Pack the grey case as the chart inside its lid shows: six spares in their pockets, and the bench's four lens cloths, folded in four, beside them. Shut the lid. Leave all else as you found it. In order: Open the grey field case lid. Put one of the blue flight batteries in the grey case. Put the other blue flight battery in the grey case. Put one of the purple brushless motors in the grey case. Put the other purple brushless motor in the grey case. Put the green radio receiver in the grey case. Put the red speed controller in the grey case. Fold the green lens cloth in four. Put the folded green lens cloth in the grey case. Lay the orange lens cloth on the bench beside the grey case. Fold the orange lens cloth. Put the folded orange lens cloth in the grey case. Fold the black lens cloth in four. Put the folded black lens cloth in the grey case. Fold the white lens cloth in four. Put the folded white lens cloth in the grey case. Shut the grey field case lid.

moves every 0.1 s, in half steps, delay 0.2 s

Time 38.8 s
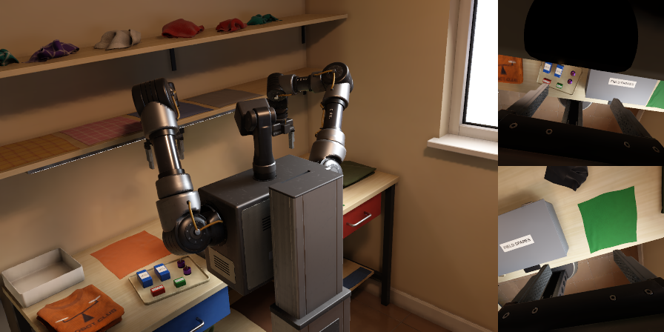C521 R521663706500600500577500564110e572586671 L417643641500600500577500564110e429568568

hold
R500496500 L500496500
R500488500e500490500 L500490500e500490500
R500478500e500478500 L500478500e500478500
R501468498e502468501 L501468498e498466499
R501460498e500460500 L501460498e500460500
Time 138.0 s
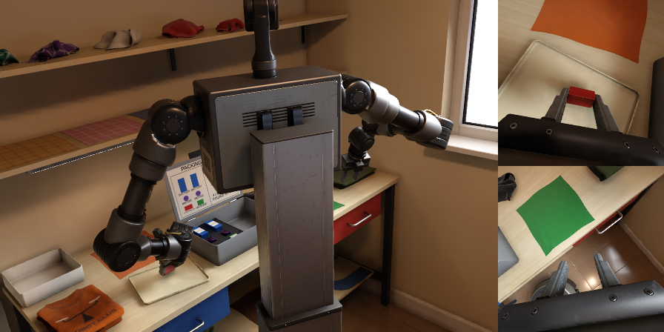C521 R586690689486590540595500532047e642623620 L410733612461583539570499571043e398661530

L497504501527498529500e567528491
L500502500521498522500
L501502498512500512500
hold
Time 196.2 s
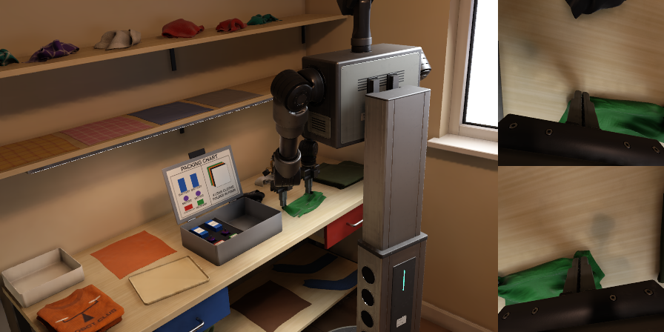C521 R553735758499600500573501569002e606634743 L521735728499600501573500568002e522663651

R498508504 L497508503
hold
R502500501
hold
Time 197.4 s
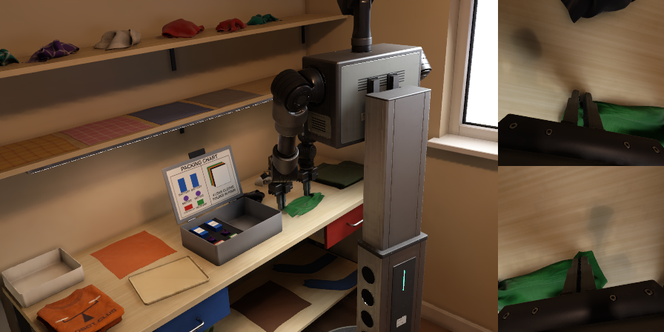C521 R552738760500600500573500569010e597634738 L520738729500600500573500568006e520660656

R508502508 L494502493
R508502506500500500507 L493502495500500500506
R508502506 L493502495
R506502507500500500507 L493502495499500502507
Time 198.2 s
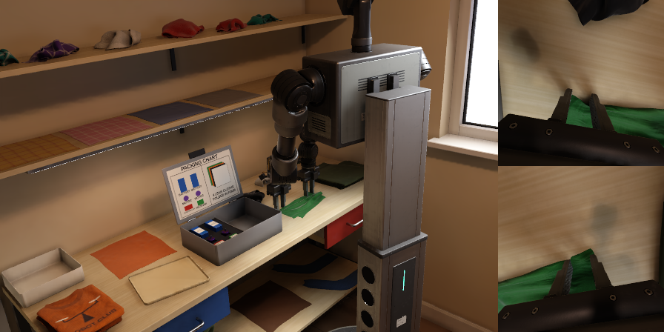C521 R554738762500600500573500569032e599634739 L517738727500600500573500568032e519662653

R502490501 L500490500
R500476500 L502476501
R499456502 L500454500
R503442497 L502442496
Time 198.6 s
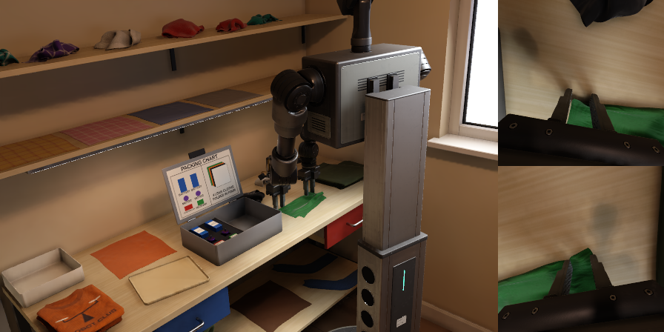C521 R555737762500600500573500569032e601634740 L517737727500600500573500568032e519662652

R524442490506494502500 L508442477506506502500
R546450485510490507500 L515452454510512507500
R561456478513488510500e614492538 L521456441513516510500
R564452477515486511500 L522454438515516511500
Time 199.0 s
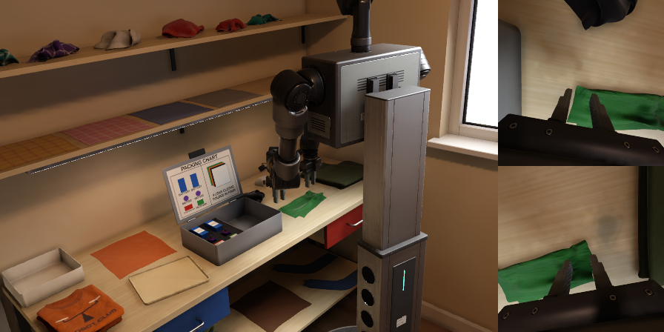C521 R558726761498600503571499570032e610630747 L518726724499600503575499566032e521664647

R563452475515486511500 L522452438515516511500
R559454475513486510500 L520454437515516511500
R558454477513486510500 L520454437513518510500
R555456478514488508500 L521458441513516510500
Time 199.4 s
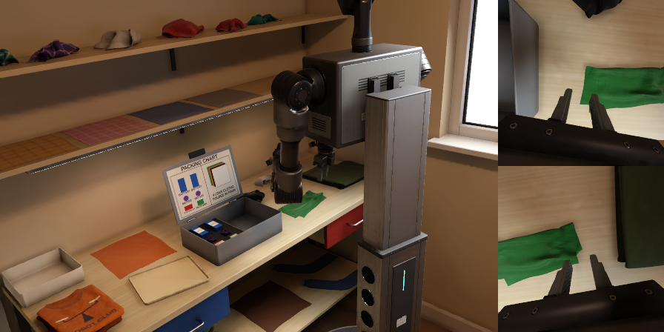C521 R571716757490599513564496577032e633628754 L522716711491599514582499557032e521670630

R539472484508492506500 L514472462508510506500
L507490483503504503500
R500500500
hold
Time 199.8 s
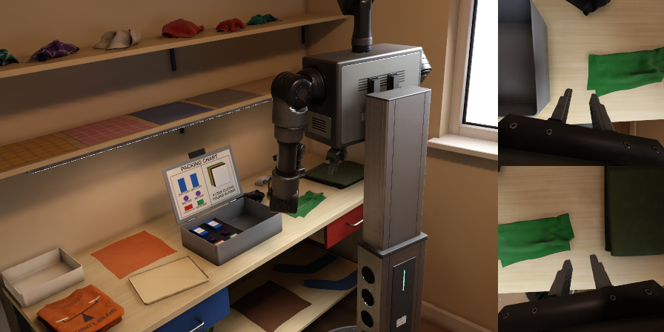C521 R581709753483597520559493581032e650626755 L526709701487597523587500550032e517672616

hold
hold
hold
R503500499 L501498498
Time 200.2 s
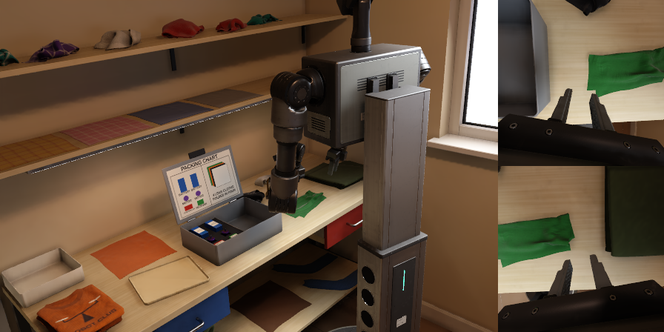C521 R580709753483597520559494581032e650626755 L526709702487597523587500550032e516672616

hold
R500500500
hold
hold
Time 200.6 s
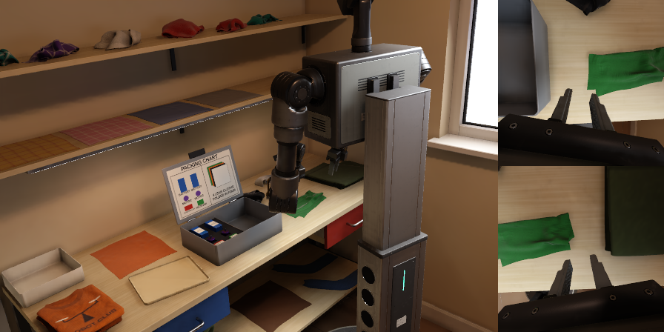C521 R581709753483597520559494581032e650626755 L526709702487597523587500550032e517672616

R495508496502484496468 L502504501498508499490
R492518494501468494500 L503510503496518500500
R490522493499462493500 L505514504496522500500
R490520493497462492500 L505514504496522500500
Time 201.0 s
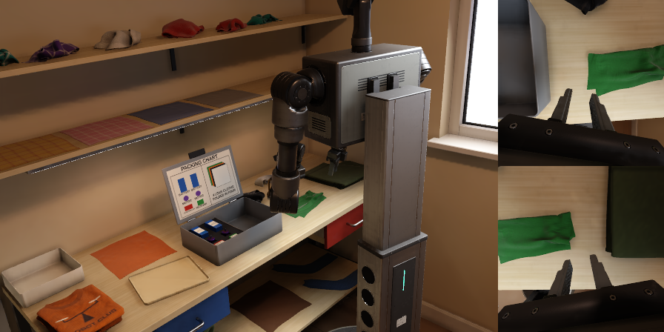C521 R580710753484597519552492585030e650626755 L526709702488597522589500546027e517672616

R490520493497462492500 L505512504496520500500
R490520493499462493500 L506512502496520500500
R491520492499462493500e477498503 L504512502497520501500
R491520492499462493500e474496504 L505512504497522501500
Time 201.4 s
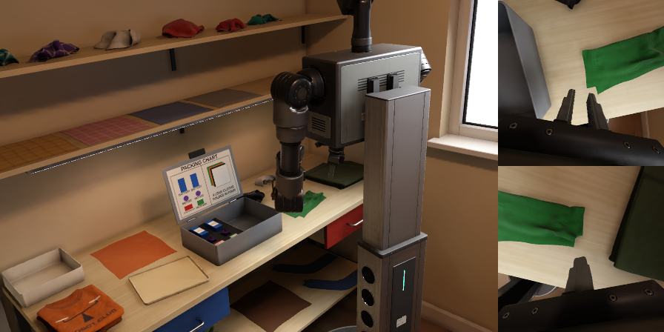C521 R578714752485598513526492596000e647626755 L527712703491598520595502532022e521672617

R489520495499462493500 L505512504495520502500
R489522495499462493500 L505512504495520502500
R492522494499462493500 L503512503496522500500
R492520492499462493500 L503512503496522500500
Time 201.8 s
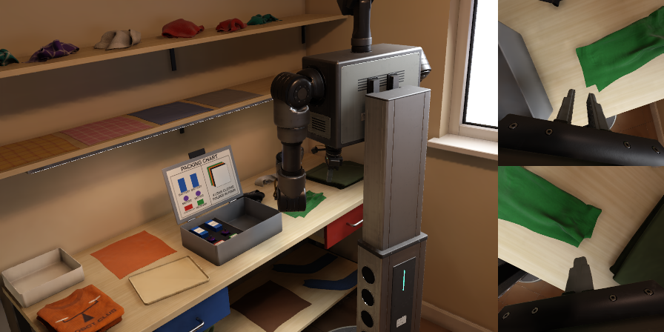C521 R576719750487599508498492600000e642626756 L528715703493598519598504517022e524672618

R492520492499464491500 L505512504496520500500
R490520493499462491500 L505512504496520500500
R490520493499462493500 L503512503496520500500
R489520495499462493500 L503512503496520500500
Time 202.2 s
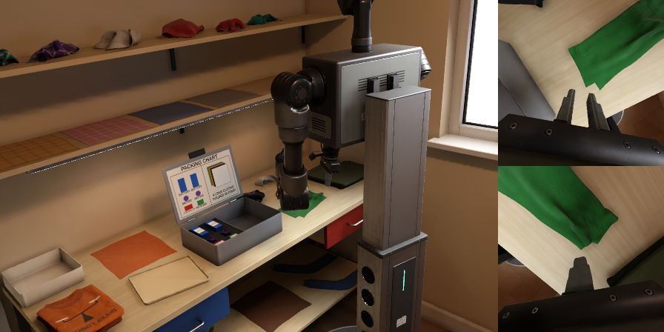C521 R574723749491600504471494596000e636627755 L529717704496599516600504501022e526672620

R493520495499462493500 L506512502496522500500
R492520494499462493500 L506512502496522500500
R493522495499464493500 L503512503496520500500
R491522496499466493500e457500493 L503512503496520500500
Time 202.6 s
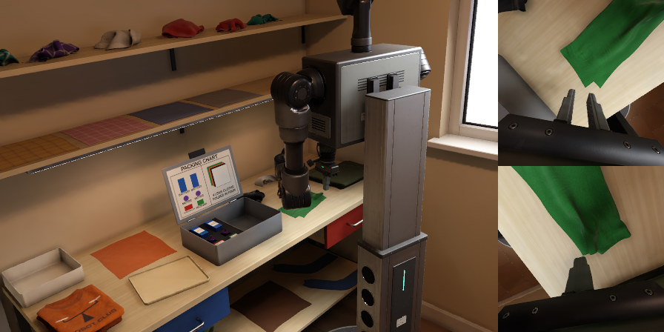C521 R572728748496600501445497584000e628627754 L530720705498599513599504486022e528672622

R491528501500478496500e463504491 L503510503497520503500
R491534505 L503510503497520503500
R497534503 L503512503496522500500
R499526502500500500500 L507512503494522499500
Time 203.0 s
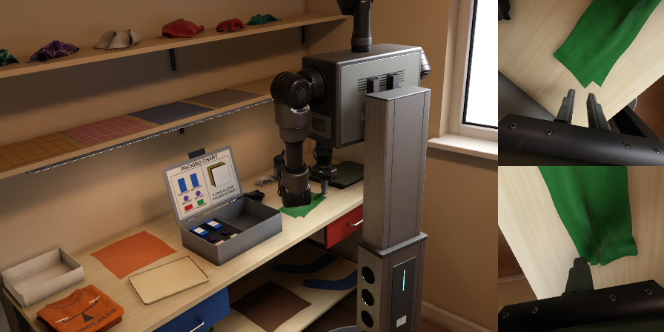C521 R570733747500600500430500571000e621627753 L530722706498599511596505471022e528671625

R500516500 L506512502496520500500
R501510498 L503512503496520500500
R505504493 L501512503496520500500
R511502489 L503512503496520500500
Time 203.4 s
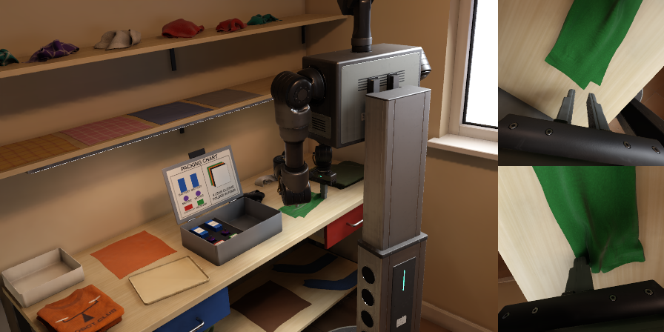C521 R570738748500600500430500571000e618630750 L531725706500600507590503457022e528671628

R515502485 L506512502496522500500
R518502484 L505512504496522500500
R519502482 L505512504496520500500
R516500483 L503512503496520500500
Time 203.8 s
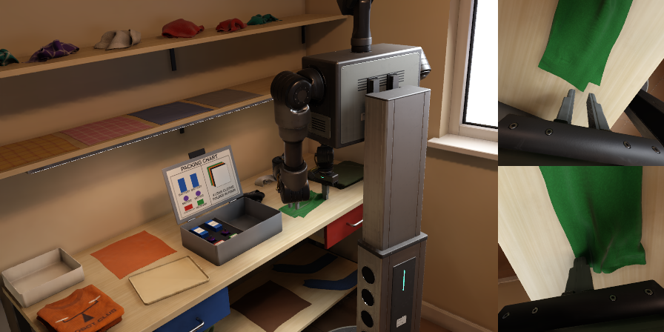C521 R572738745500600500430500571000e620631750 L532728707501600504582502443022e527670631

R512496488 L503510503497520501500
R504492495500500500522 L503512503497520501500
R497490503 L498520506497512501500
R492490508 L495524507
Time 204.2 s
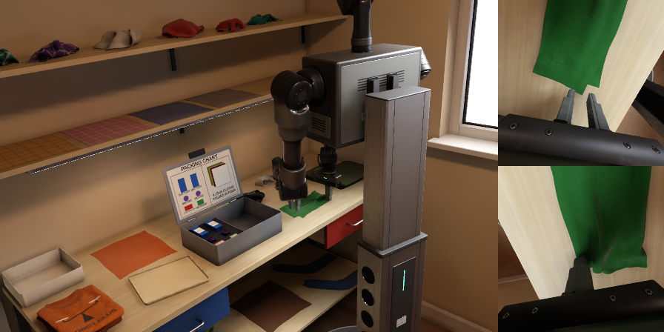C521 R575738743500600500430500571000e624631751 L533730708500600501573501432022e526669634

R490494509 L494524504
R490498509 L497520501500500500500
R494502504 L500514500
R499504502 L500510500
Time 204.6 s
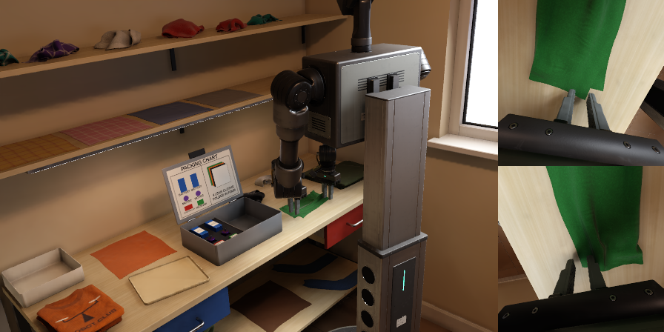C521 R573736744500600500430500571022e623630751 L532735709500600500570500429022e522668637

hold
hold
hold
hold
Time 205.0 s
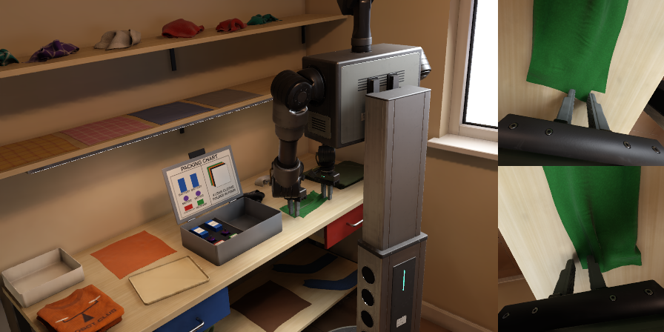C521 R573737745500600500430500571022e622631751 L532737709500600500570500429022e520668638

hold
R499500502 L500500500
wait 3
R491500507500492500500 L502502501500504500500
R484502513500486500500 L503502503500508500500
R486504512 L503504503
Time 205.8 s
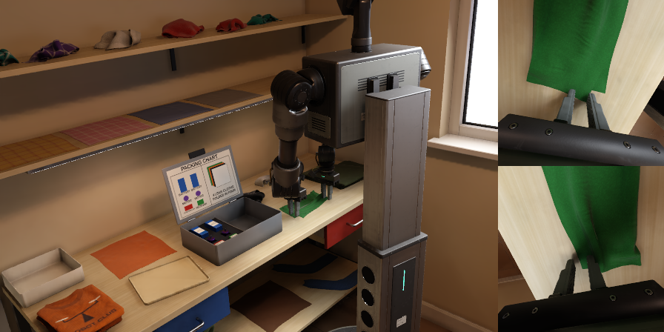C521 R573737745500600500430500571022e622631751 L532737709500600500570500429022e520668638

R494506504500496500500 L502506501
R500506500 L500508500
R501506498500500500496 L500506500500500500496
R500504500 L497504501
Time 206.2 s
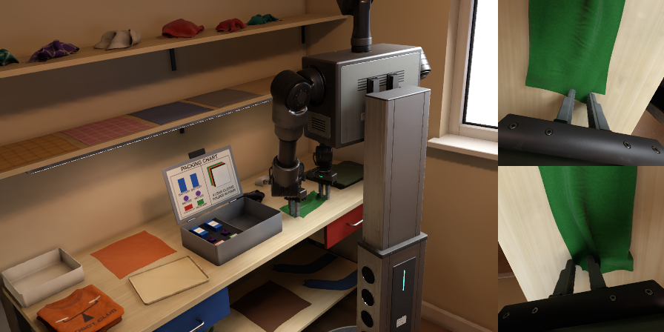C521 R570738747500600500425500566022e619630750 L532738709500600500568500427022e519668638

R497504503500500500490 L497502501500500500494
L497502503
R497504503500500500497 L496502505500500500496
R496504505 L494502504
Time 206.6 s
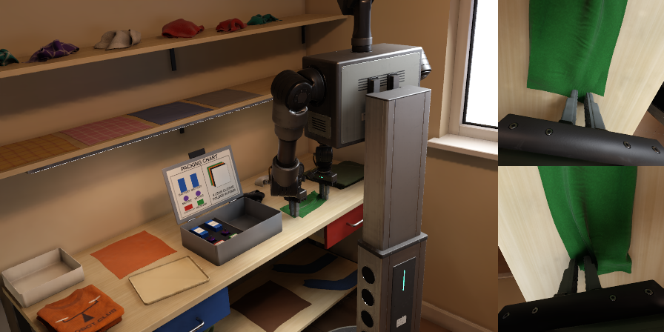C521 R570738747500600500425500566012e619631750 L532738710500600500568500427014e519668639

R496504505498500499495 L494502504500500500495
R496504505498500499495 L494502504
R495506507500500500500 L495502507
R496506505 L496502505
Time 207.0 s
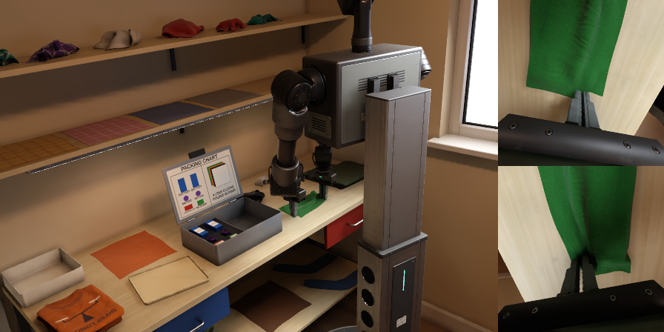C521 R570738747500600500425500566006e618630750 L531738710500600500568500426000e518667640

hold
hold
hold
R499500502 L499498502
R499494502 L499492502500500500536
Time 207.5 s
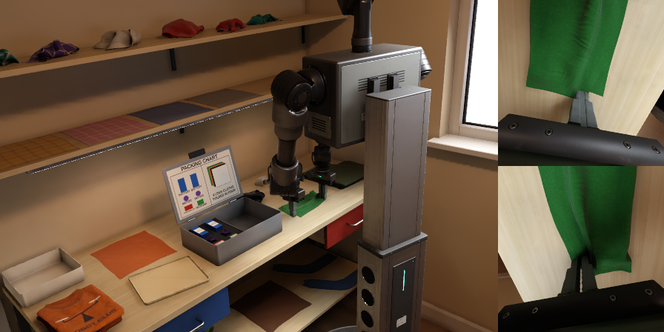C521 R569738748500600500425500566006e617630750 L531738711500600500568500426000e518667640

R499490502500500500490 L499486502
R500488500 L497486503
R501486498 L496488505
R499484497 L498492504
